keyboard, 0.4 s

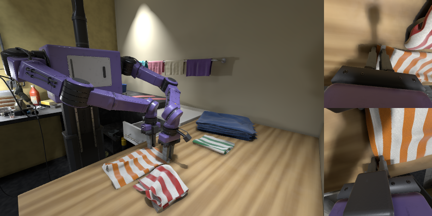R -54 395 700, 2 99 -12, -76 -6 -64, 12. L 28 397 600, -8 100 0, -76 -6 -64, 15. Base. Camera 1230, 0 26 97, 100 -1 0

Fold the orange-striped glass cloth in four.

R> a1 x2 L> x6
